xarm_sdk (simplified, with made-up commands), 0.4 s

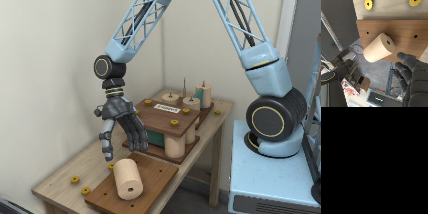R 521 67 189, -26 43 -87, -35 -88 -33, 120, tips 0 -72 176, 30 70 178, 0 71 178, -30 70 179. Base. Camera 197 785 754, 23 -85 -47, -97 -25 -3
arm.set_servo_cartesian([521.1, 66.6, 189.2, -159.2, 22.2, -13.3])
arm.set_gripper_position(667)
arm.move_thumb(0.0, -72.3, 176.2)
arm.move_index(30.3, 70.1, 178.1)
arm.move_middle(0.0, 70.6, 178.3)
arm.move_ring(-30.3, 70.2, 178.6)
base.move(0.0, 0.0, 0.0)

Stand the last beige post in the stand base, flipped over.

arm.set_servo_cartesian([526.7, 56.1, 179.7, -161.1, 44.5, -33.0])
arm.set_gripper_position(669)
arm.move_thumb(0.0, -73.1, 176.1)
arm.move_index(30.3, 69.9, 178.1)
arm.move_middle(0.0, 71.1, 178.4)
arm.move_ring(-30.3, 69.7, 178.5)
